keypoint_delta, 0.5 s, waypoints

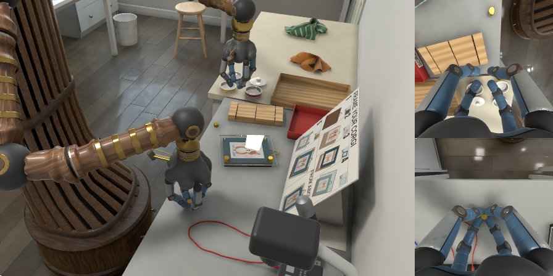R -39 790 680, 0 100 0, 90 0 44, 13, tips 0 -15 179, 16 0 179, 0 17 179, -16 0 179. L 129 699 1209, -1 100 1, -93 -1 -37, 30, tips 0 25 179, 25 0 179, 0 -25 178, -25 0 179. Base. Camera 822, 1 63 77, 100 -2 0

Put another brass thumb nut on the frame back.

R563462571521501496480501503t500509495i488500494m500487493r512500494 L500500500500499501500499501t500500500i499500500m500501500r500500500 B500500500
